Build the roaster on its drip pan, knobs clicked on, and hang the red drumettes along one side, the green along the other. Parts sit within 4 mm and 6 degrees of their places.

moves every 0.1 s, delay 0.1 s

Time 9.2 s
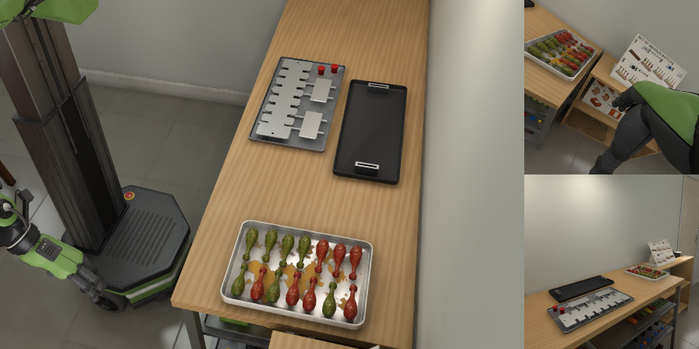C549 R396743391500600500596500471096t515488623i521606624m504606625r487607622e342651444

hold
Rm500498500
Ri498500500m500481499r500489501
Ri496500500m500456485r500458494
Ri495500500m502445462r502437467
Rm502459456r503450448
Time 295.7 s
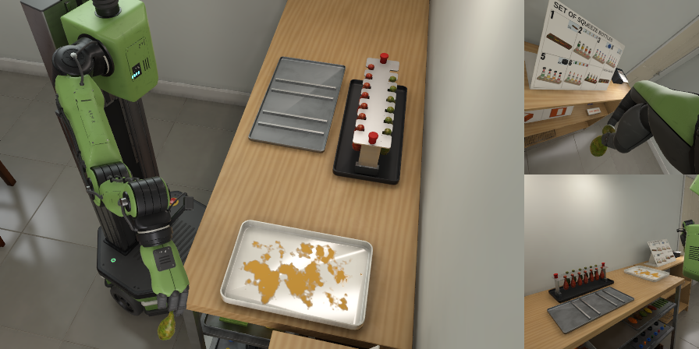C549 R450735372490598482545488411005t515534624i515562625m507545563r490543555e406733447

hold
hold
hold
B500500503
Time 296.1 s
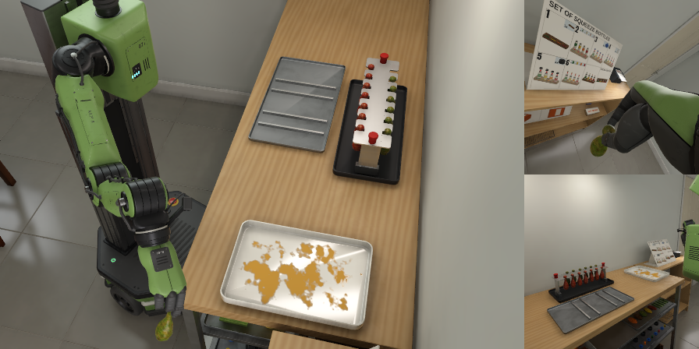C549 R450735371490598481544488411005t515534624i515562625m507545563r490543555e405733447

B500500509
B500500516
B500500523
R502500501 B500500529
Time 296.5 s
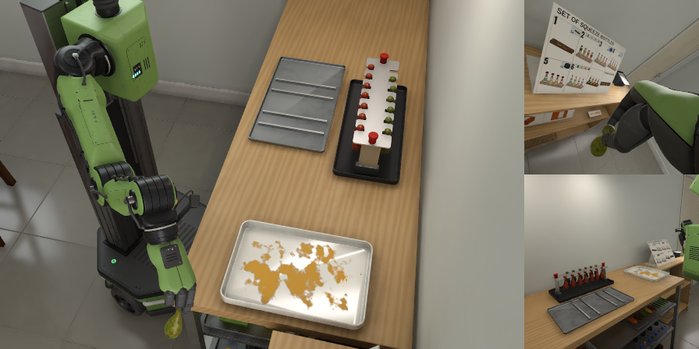C549 R456735374490598481547488412005t515534624i515562625m507545563r490543555e408733448

B500500535
B500500541
R501499501 B500500547
B500500552
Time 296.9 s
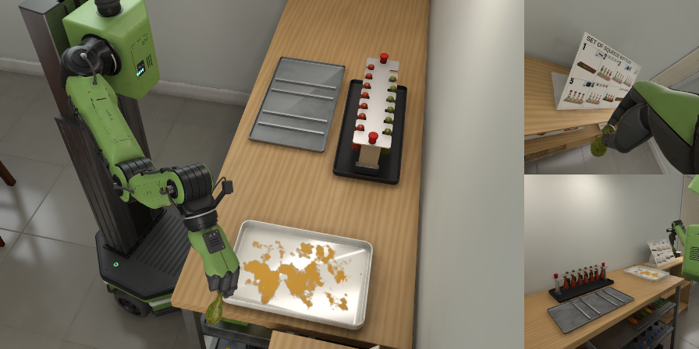C549 R480735385493598480558488419005t515534624i515562625m507545563r490543555e424733453

B500500557
R500500501500500501500 B500500561
R500500501 B500500566
R501499501500500500500 B500500570
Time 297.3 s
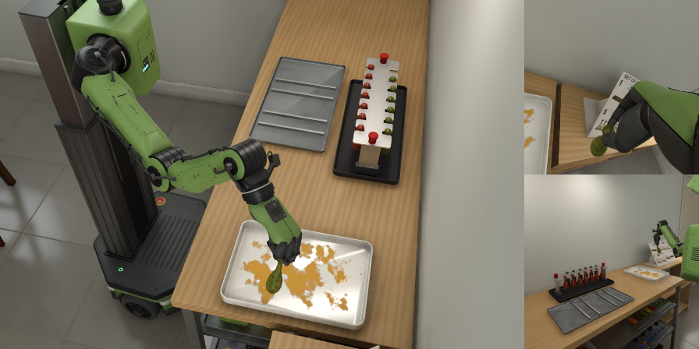C549 R507735403496598479570488429005t515534624i515562625m507545563r490543555e439733459

B500500574
B500500578
R500500501 B500500580
B500500582
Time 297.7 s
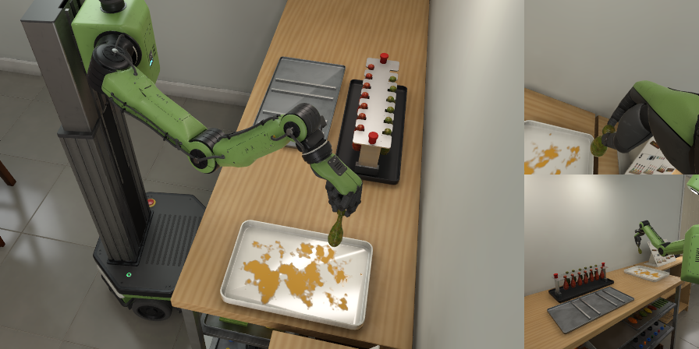C549 R545735440501598479585488449005t515534624i515562625m507545563r490543555e466733479

B500500584
B500500586
B500500586
B500500587
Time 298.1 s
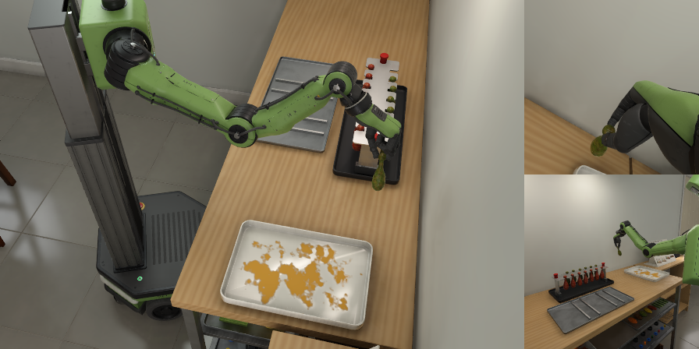C549 R571735485507598480595488473005t515534624i515562625m507545563r490543555e485733504

B500500586
B500500586
B500500584
B500500583
